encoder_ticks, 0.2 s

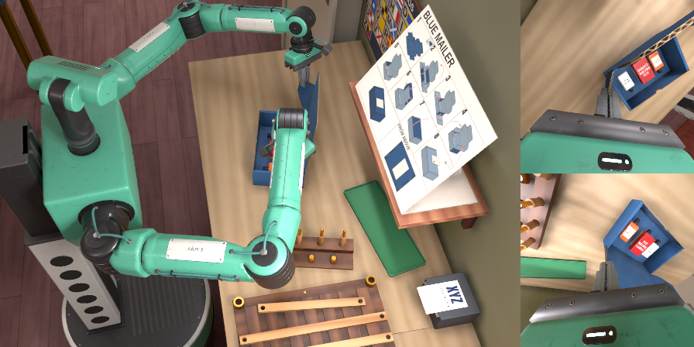R joints 103 28 -89 97 -83 83 43, 606 -43 1069, 16 17 -97, -46 88 8, 1. L joints 93 38 -77 75 98 -94 -25, 706 235 1060, 4 -24 -97, -89 -44 7, 1. Torso joints 587. Base. Camera 291 -955 2373, 12 55 -82, 97 -23 -1
3223,2364,1039,3154,1103,2995,2539,1,3110,2486,1168,2905,3168,974,1768,1,587,0,0,2048

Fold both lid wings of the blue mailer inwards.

3250,2322,1013,3150,1090,3020,2752,0,3125,2501,1148,2972,3134,995,1994,0,586,0,0,2048
